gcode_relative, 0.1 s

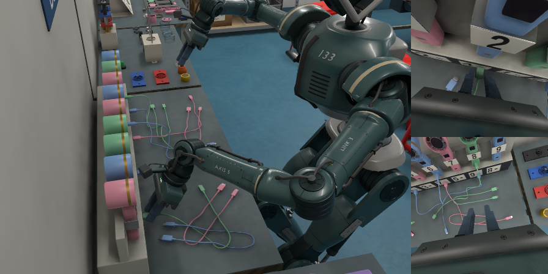R 436 -349 220, 52 0 -86, 0 -100 0, 23. L 613 180 46, 52 0 -85, 0 -100 0, 24. Base. Camera 627 926 791, -17 -80 -57, -98 22 -1

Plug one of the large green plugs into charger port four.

T2 G91 G1 X0.4 Y-0.4 Z0.3 A0.0 B0.0 C0.0 S27.9
